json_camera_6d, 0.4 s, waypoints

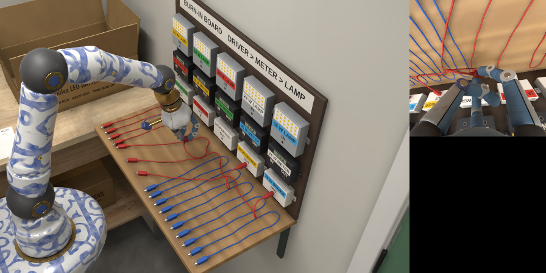R -58 5 1395, 22 62 76, 14 -79 60, 18, tips 0 28 100, 11 2 144, -12 3 143. Base. Camera 1053, 2 -73 -68
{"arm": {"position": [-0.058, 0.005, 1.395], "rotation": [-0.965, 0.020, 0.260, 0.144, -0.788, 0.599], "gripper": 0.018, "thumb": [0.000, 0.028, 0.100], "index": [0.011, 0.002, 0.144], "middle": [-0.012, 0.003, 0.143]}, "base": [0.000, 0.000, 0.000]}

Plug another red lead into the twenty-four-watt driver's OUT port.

{"arm": {"position": [-0.002, 0.016, 1.409], "rotation": [-0.652, -0.468, 0.597, 0.659, -0.739, 0.141], "gripper": 0.003, "thumb": [0.000, 0.028, 0.100], "index": [-0.005, 0.002, 0.136], "middle": [0.002, 0.000, 0.136]}, "base": [0.000, 0.000, 0.000]}
